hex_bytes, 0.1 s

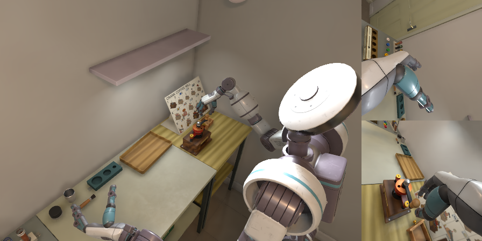R 213 990 1314, -6 100 4, -99 -6 -13, 42, tips 22 26 153, 34 88 155, 9 87 154. L -266 750 476, -40 -11 91, 87 -36 34, 119, tips 21 14 152, 30 -130 154, 6 -130 154. Base. Camera 2001, 3 63 78, 100 -4 0

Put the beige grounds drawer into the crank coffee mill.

81B8177F380780C80EA89800800800800800800800800800800800800800800800000800800800800800800800800800800800800
